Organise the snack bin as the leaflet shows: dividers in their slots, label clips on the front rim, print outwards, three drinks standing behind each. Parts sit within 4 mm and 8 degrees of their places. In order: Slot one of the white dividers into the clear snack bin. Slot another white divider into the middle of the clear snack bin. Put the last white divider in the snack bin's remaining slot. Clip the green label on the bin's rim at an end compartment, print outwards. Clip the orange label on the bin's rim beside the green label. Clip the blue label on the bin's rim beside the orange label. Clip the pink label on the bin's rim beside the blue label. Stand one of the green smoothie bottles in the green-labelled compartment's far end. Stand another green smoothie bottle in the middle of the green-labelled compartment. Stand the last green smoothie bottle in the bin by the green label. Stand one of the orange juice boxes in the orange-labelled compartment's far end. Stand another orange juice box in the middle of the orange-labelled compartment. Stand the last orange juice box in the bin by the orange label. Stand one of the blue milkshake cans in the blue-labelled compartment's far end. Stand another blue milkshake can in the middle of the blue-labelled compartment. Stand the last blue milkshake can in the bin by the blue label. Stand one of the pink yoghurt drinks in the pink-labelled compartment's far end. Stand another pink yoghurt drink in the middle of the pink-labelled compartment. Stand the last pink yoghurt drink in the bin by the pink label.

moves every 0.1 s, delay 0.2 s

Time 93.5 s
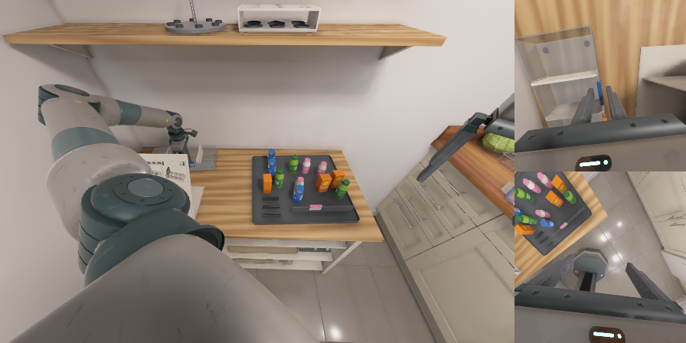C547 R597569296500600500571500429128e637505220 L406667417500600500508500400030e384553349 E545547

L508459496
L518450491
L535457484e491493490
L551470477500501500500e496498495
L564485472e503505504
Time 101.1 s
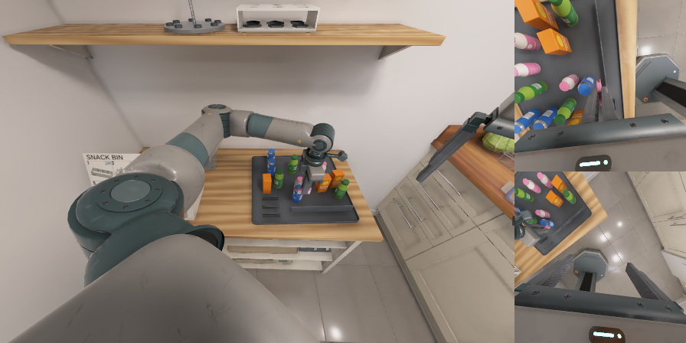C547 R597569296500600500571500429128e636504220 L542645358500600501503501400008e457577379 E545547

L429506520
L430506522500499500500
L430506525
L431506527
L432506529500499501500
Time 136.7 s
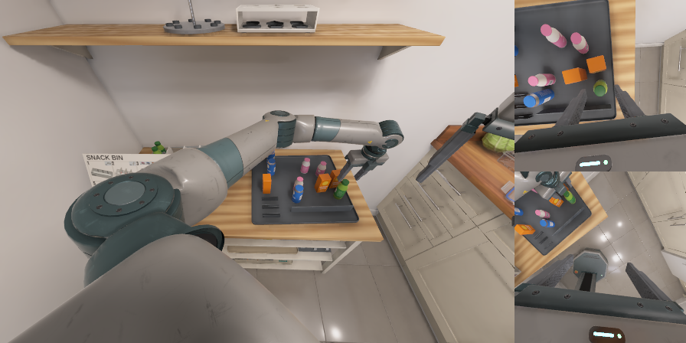C547 R596569296500600500571500429128e635504220 L599646374499598517600500508067e515576364 E545547

hold
hold
L498507499
L498516499
L498529499
L499537499
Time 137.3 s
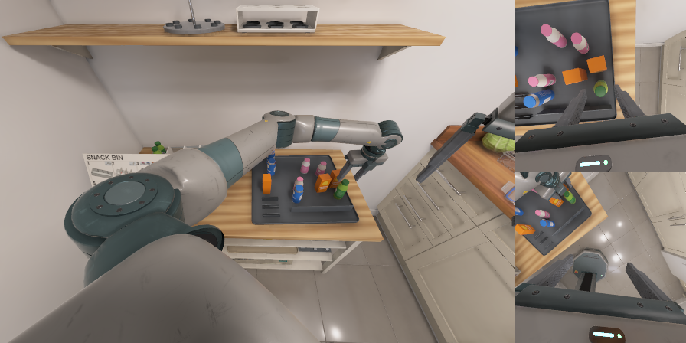C547 R596569296500600500571500429128e635504220 L599647374499598517600500508067e514576364 E545547

L498539499
L499535500
L498528499
L499520499
L499512499
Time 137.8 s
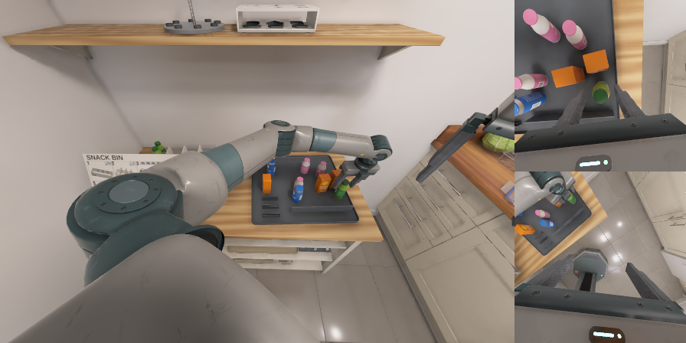C547 R596569296500600500571500429128e635504220 L599662374498599517600500508067e515584361 E545547

hold
hold
L499500499500500500460
L499499499500500500460
L499499499500500500460
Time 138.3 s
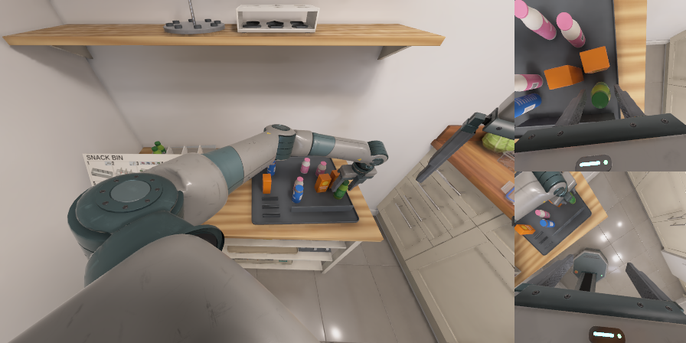C547 R596569296500600500571500429128e635504220 L599665374499598517600500508066e515586361 E545547

L499499499500500500490
L499499499500500500490
L499499500500500500490
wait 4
L499488499
L498474499
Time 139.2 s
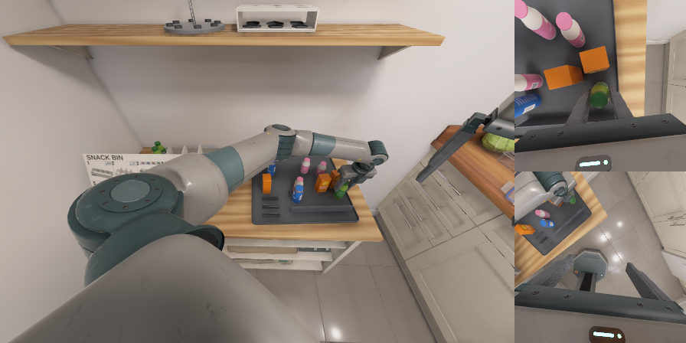C547 R596569296500600500571500429128e635504220 L599665374498599517600500508042e515586361 E545547

L498454500
L494440500
L485433502
L472433504
L456444508e463471526
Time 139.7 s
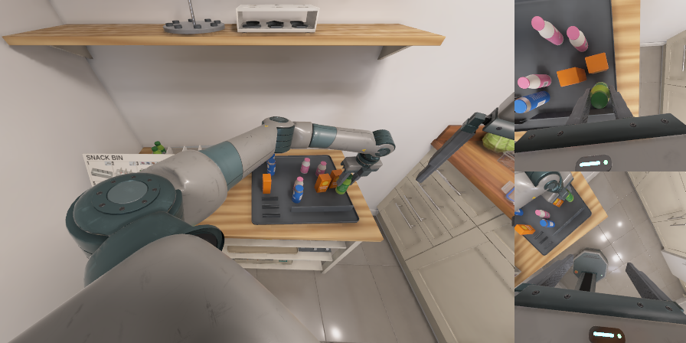C547 R596569296500600500571500429128e635504220 L597649374499598518600500508042e512578365 E545547

L442458511
L431474513
L425486514
L423494514
L422498514
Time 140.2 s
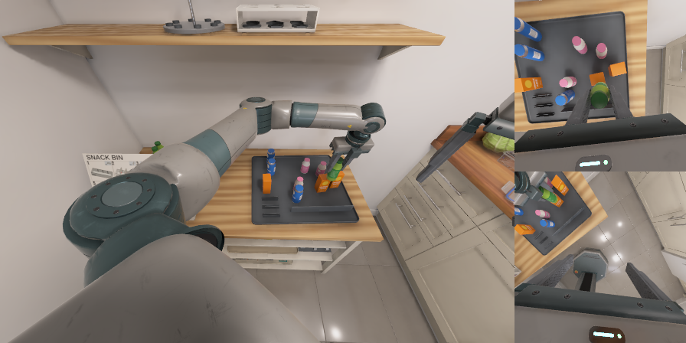C547 R596569296500600500571500429128e635504220 L579633378499598518600499508042e498570374 E545547

L422499514
L422499514
L422500514
L423500514
L423500514
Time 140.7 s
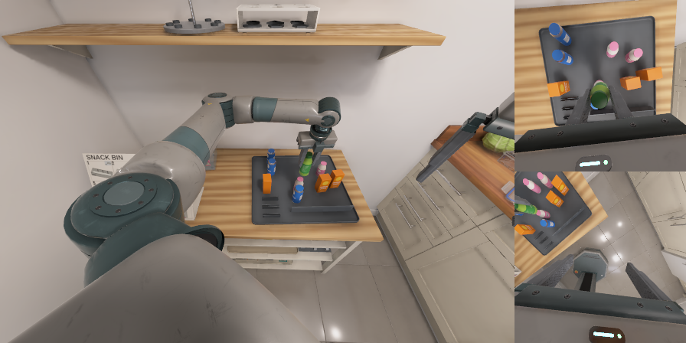C547 R596569296500600500571500429128e636504220 L549633384499598518600499508042e468570380 E545547

L423499513e427490492
L423499513e427488488
L424498513
L424498513
L424498513
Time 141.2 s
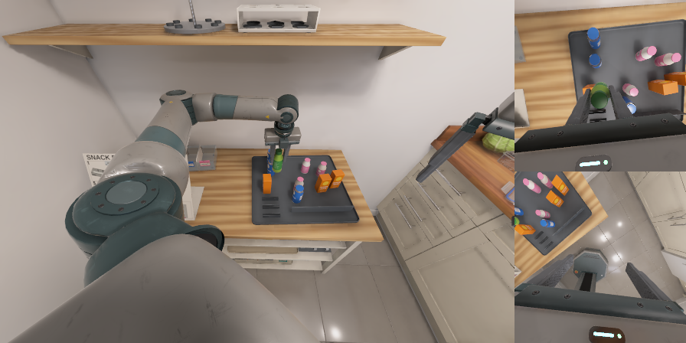C547 R597569296500600500571500429128e636504220 L519633390499598518600500508042e438567378 E545547

L424499513
L424499514
L424498514
L424498514
L424498513500499501500
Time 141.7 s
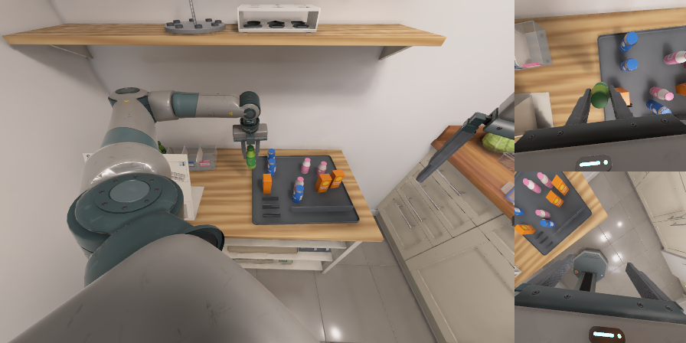C547 R597569296500600500571500429128e636505220 L486633397499598517600500508042e404560366 E545547

L424498513
L424498513
L424498514
L423498514e463482461
L423498514e467485462
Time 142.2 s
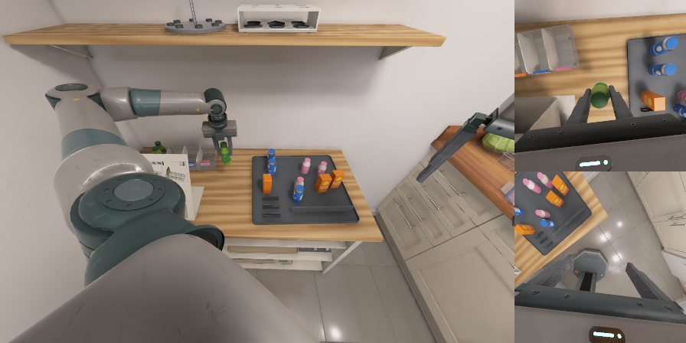C547 R597569296500600500571500429128e636505220 L459633402498599517600500509042e388553353 E545547

L424498513e471488464
L424498513
L424498513
L424498513
L424498513
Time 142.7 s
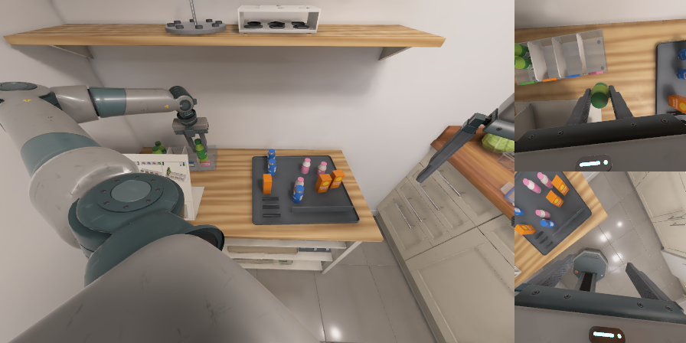C547 R597570296500600500571500429128e637505220 L429634408498599517600500509042e374547338 E545547

L424498514
L424498514e491497484
L424498514e493502488
L424498514
L424498513
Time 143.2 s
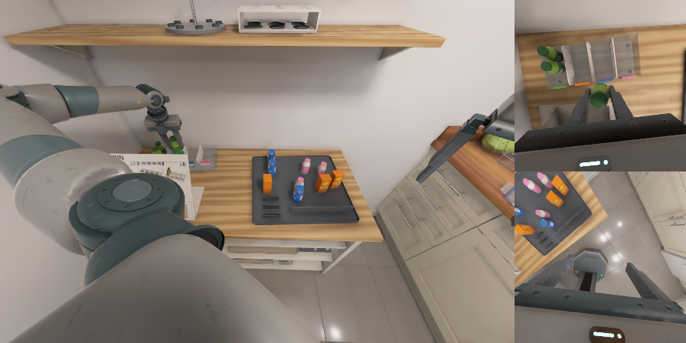C547 R597570296500600500571500429128e637505220 L399634414498599517600500509042e368543328 E545547

L426498513
L431497512
L443497510
L456497507
L473498504
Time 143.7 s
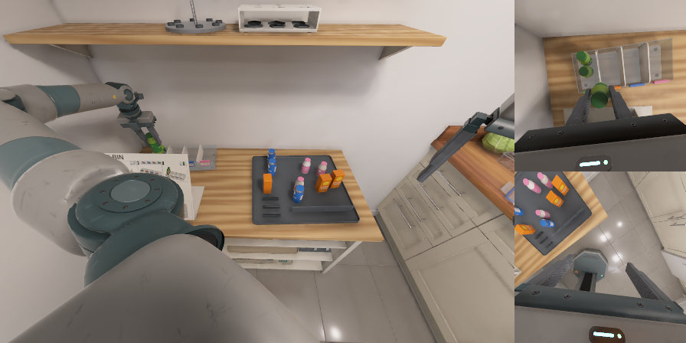C547 R597569296500600500571500429128e637505220 L370633420499599517600500509042e367544326 E545547

L486498501
hold
hold
hold
hold
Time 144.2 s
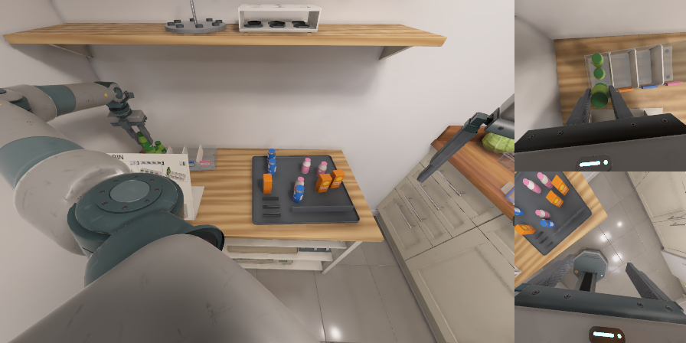C547 R597569296500600500571500429128e637505220 L361633421498598517600501509042e368545327 E545547

hold
hold
L501498498
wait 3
L501507499500501499500e502507505
L501517499e503509507
L501529499e504513508
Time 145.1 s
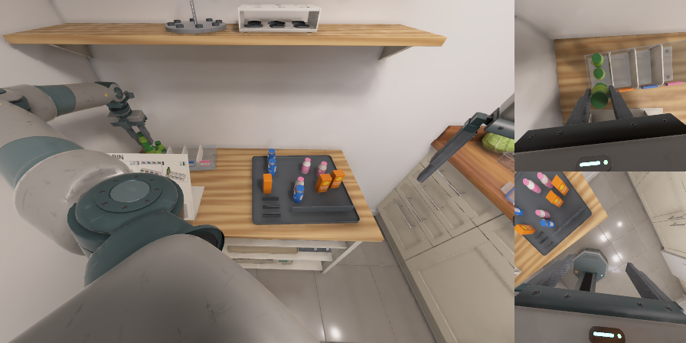C547 R597569296500600500571500429128e637505220 L361634421498598517600500509042e368545327 E545547

L500535499
L500539498
L500540498
L500541498
L500540498
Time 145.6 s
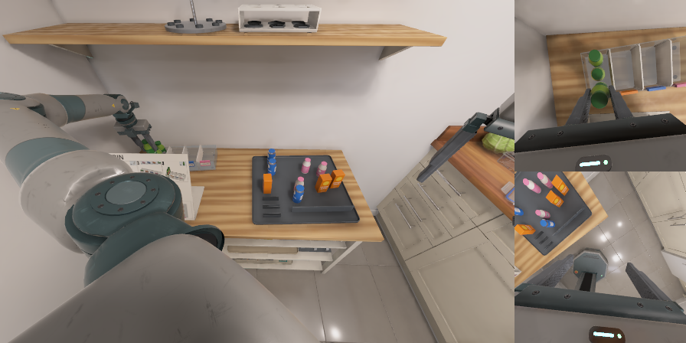C547 R597569296500600500571500429128e637505220 L362646421499599517600500508042e369549330 E545547

L499535498
L500528498
L500520498
L500514498
L500508498
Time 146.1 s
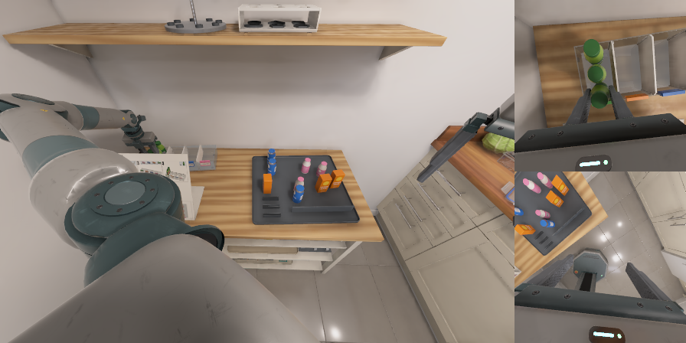C547 R597569296500600500571500429128e637505220 L361661421499599517600500508042e373552335 E545547

L500503499
hold
hold
hold
L500498498500500500514
L500498498500500500510
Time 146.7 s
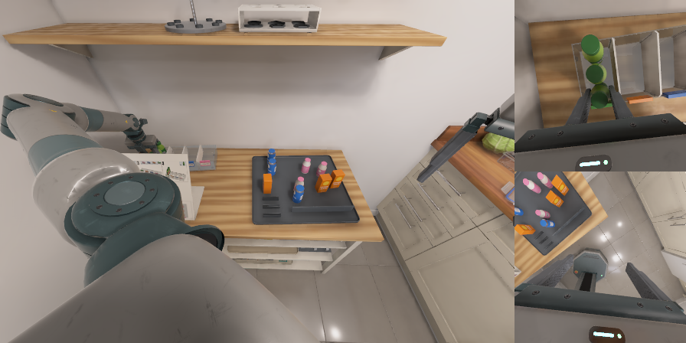C547 R597569296500600500571500429128e637505220 L361665421499599517600500508042e374554338 E545547

hold
hold
L501493499
L501482499
L501465499e491493487
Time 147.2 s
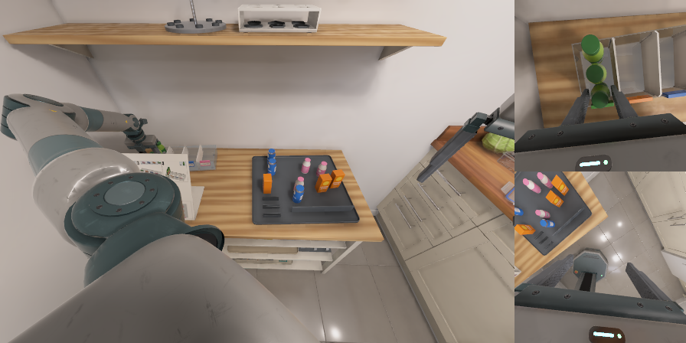C547 R597569296500600500571500429128e637505220 L361665421499599517600500508052e374554338 E545547

L500448498e487490480
L507441497501502500500
L520444496501506500500
L538458494501511499500
L556477492501516499500
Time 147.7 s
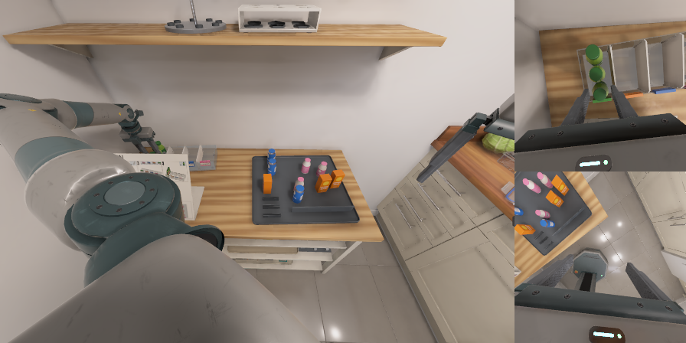C547 R597569296500600500571500429128e637505220 L362652421499598517600500507052e370550332 E545547

L569492490501520498520
L576500489502522498500e499500498
L578502488502523497500
L578503488502523497500
L577503486502522497500
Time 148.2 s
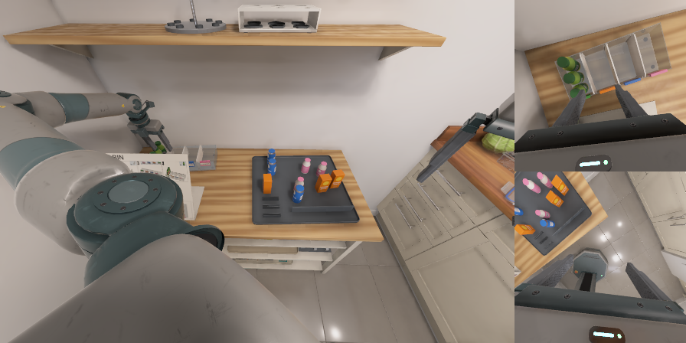C547 R597569296500600500571500429128e637505221 L383642419503598519599499487072e368546327 E545547

L578504485502521497500
L577503484501520498500e510506517
L577503482501518498500e511508518
L576503481501517498500
L576504479501516498500
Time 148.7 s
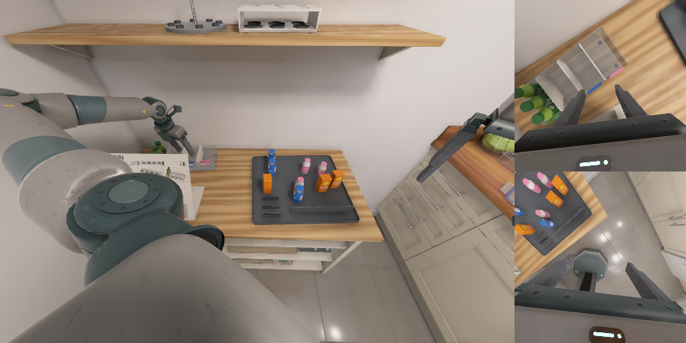C547 R597569296500600500571500429128e637505221 L413644414512597519591497458072e370547330 E545547

L574504478501518498500
L571503478502521498500
L569503478502524497500
L568503477502525497500
L569503476502526497500
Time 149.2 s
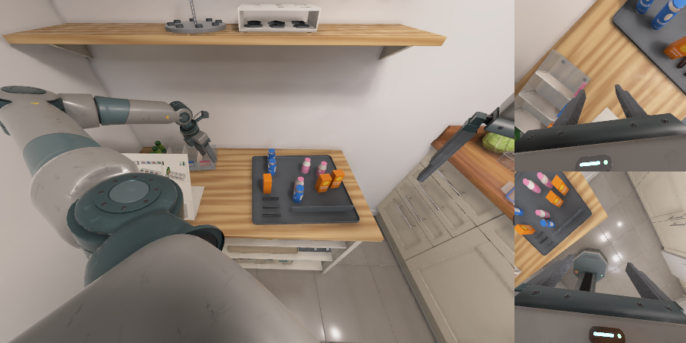C547 R597569296500600500571500429128e636505220 L446646407519597517576497435072e376550341 E545547

L571503476502526497500
L573503475502526497500
L574503474502526497500
L574503472502526498500
L574503472503525498500
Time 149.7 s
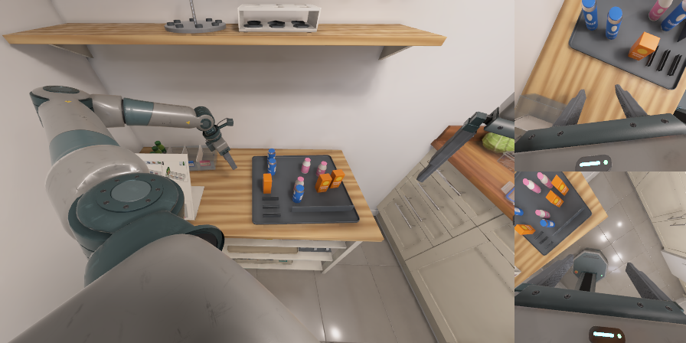C547 R597569296500600500571500429128e636505220 L474647398527596511548497412072e387555352 E545547

L572503472502524498500e544516534
L570503473502522497500e549515533
L562502476502520498500e546512529
L550502480502516498500e539509523
L534501485501511499500
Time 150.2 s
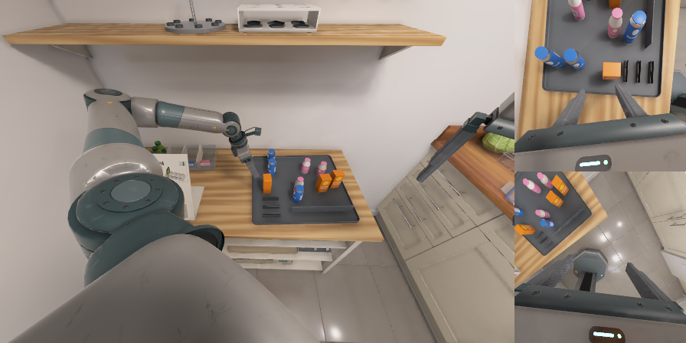C547 R597569296500600500571500429128e636504220 L499649389532595505519499402072e400560363 E545547

hold
hold
hold
hold
L501499499
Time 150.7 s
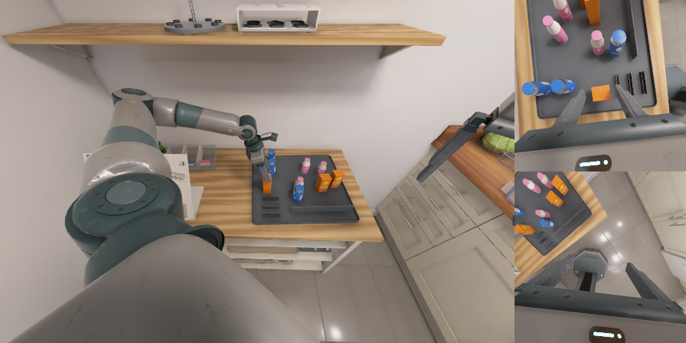C547 R597569296500600500571500429128e636504220 L513650383533594501504500400072e410562369 E545547

hold
hold
hold
hold
L499505498
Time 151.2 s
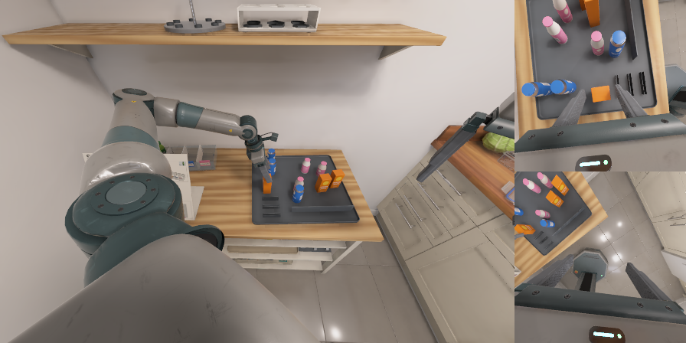C547 R597569296500600500571500429128e636504220 L513650383534594501504500400072e410562369 E545547

L499512498501499499500
L499519498
L499522499
L499521499
L499517499500500500500
L500511498
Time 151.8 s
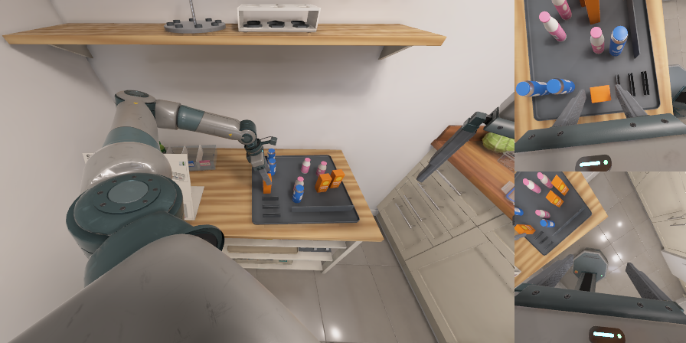C547 R597569296500600500571500429128e636504220 L513656383534594502505500400072e411564369 E545547

hold
hold
L500499499500500500460
L500499499500500500460
L500499499500500500460
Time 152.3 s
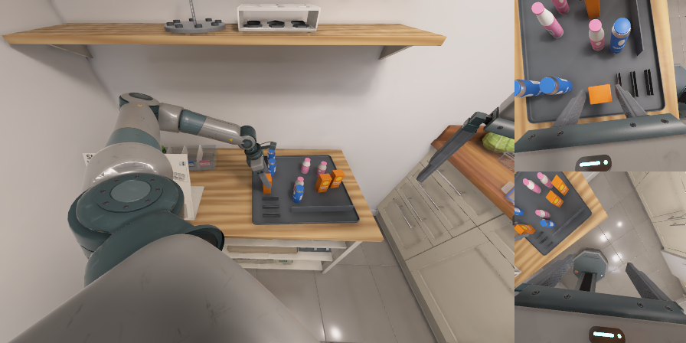C547 R597569296500600500571500429128e636504220 L513660383534594502505500400072e411566369 E545547

L500499498500500500490
L500499498500500500490
L500499498500500500490
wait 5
L500488499
L499475499
L495458502501499500500
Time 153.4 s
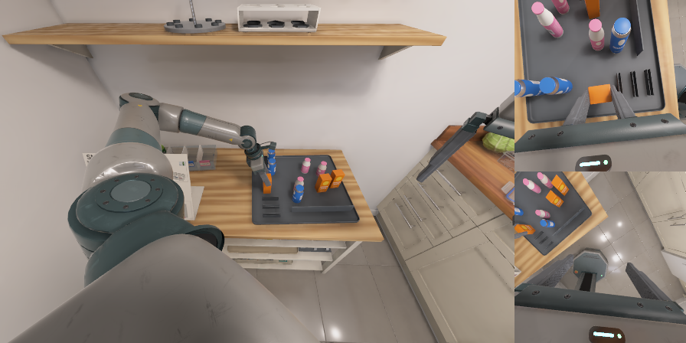C547 R597569296500600500571500429128e636504220 L513660383534594501505500400047e411565369 E545547

L488448505501498500500
L472453512500491500500
L458464520500484500500
L445478526500479500500
L437487530500477500500
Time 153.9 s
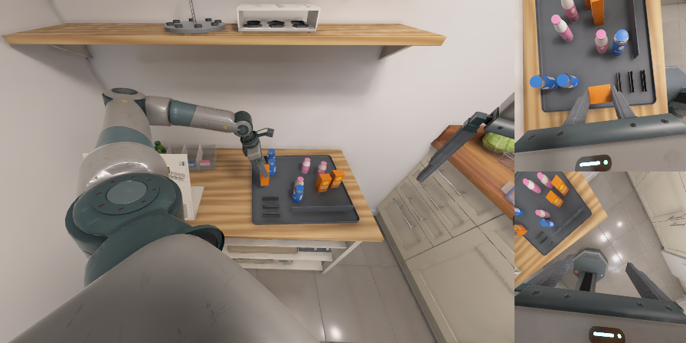C547 R597569296500600500571500429128e636504220 L508645386534594504510500400047e406561366 E545547

L433492532500476500500
L432493532500476500500
L432493532500476501500
L432493532501476501500
L431493533501475501500e473491473
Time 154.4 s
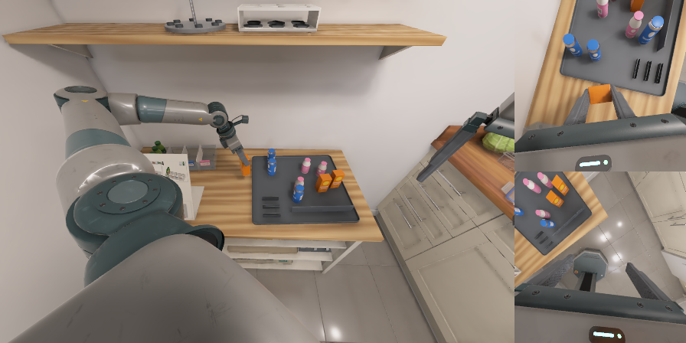C547 R597569296500600500571500429128e636504220 L481640399531594514543499410047e386554352 E545547

L431493532501476500500e476493474
L431493532501476500500e478496475
L431494531500476500500
L431494531500475500500
L431494532500476501500
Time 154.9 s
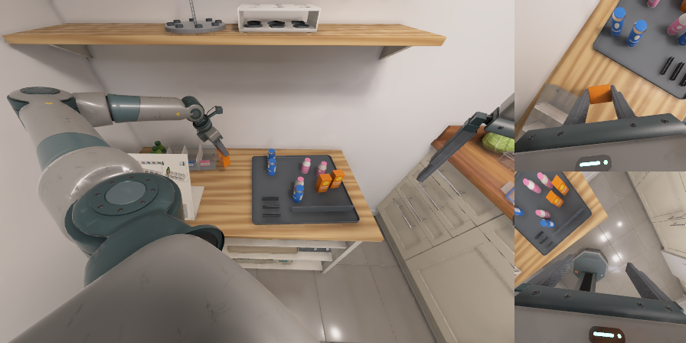C547 R597569296500600500571500429128e637505220 L456639412525594523568500427047e378551343 E545547

L430493532501476501500
L430493531501476501500
L430492531501475501500e495499493
L430493531501475501500e497502496
L430493531501476500500
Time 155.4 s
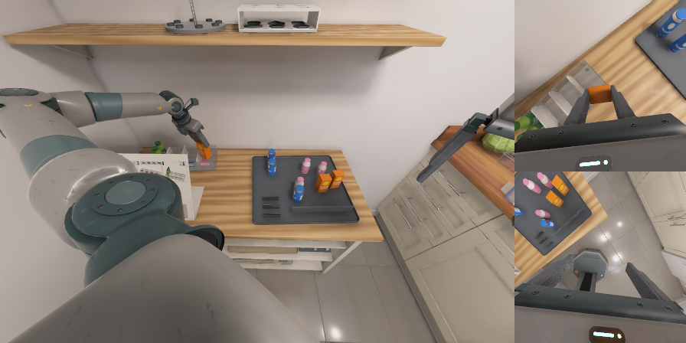C547 R597569296500600500571500429128e637505220 L429637425516594530588500453047e373549336 E545547

L430493531501476500500
L430493530501476501500
L431493529500476501500
L435496528501476501500
L442501525501478501500
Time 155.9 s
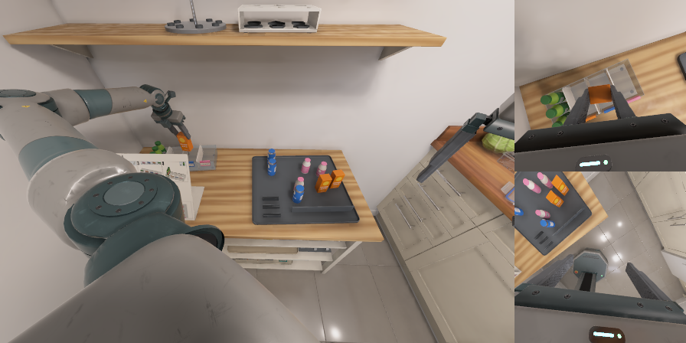C547 R597569296500600500571500429128e637505220 L398635439504594534599500488047e373550336 E545547

L458509518501484501500
L474516510
L488514504
hold
hold
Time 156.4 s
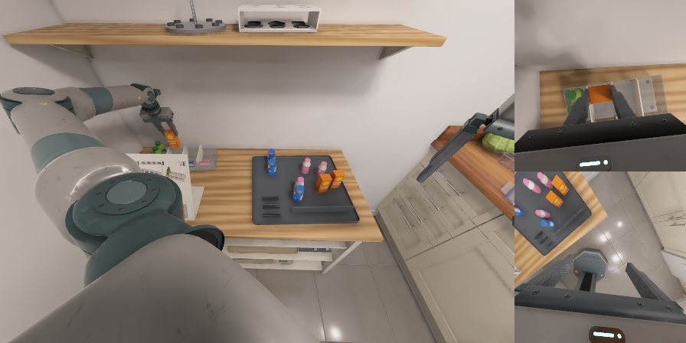C547 R597569296500600500571500429128e637505220 L382638446497594534600500508047e376551340 E545547

hold
hold
hold
L500508499
L500519500
L500532500
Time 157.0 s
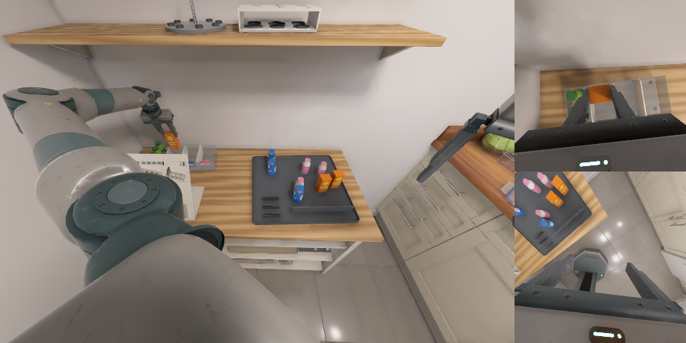C547 R597569296500600500571500429128e637505220 L381640446497594534600500508047e377551341 E545547

L500538500500500500500
L500538499
L500533498
L500525498
L500518498
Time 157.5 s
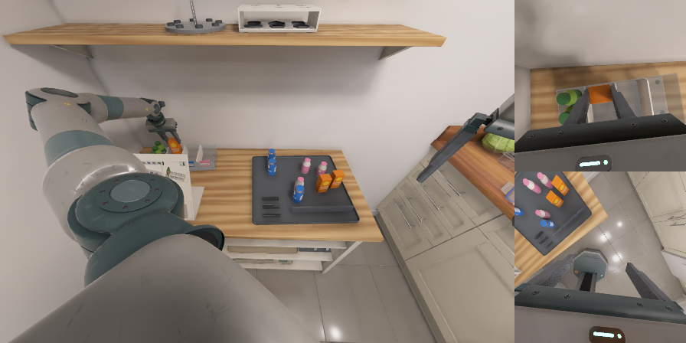C547 R597569296500600500571500429128e637505220 L382653447497594534600500508047e381553345 E545547

L500510498
L500504498
hold
hold
hold
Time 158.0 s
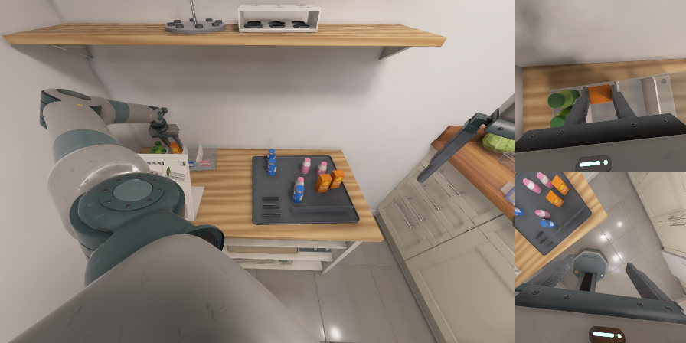C547 R597569296500600500571500429128e637505220 L381660447497594534600500508047e383555348 E545547

hold
L500499498500500500514
L500499498500500500510
hold
hold
L500492499
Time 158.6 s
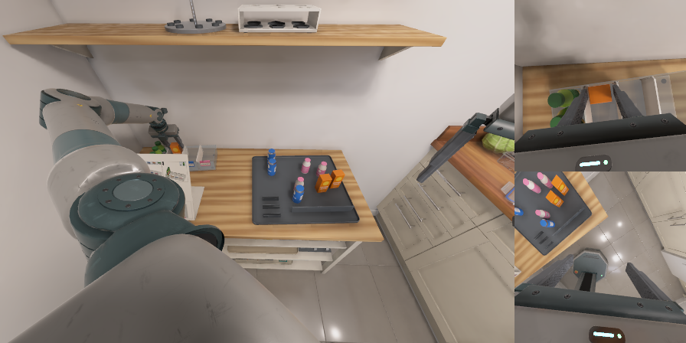C547 R597569296500600500571500429128e637505220 L381660446497594534600500508057e383555348 E545547

L500482499
L504468498e490496491
L512455495e485494485
L527456490499500500500e486495484
L544468484
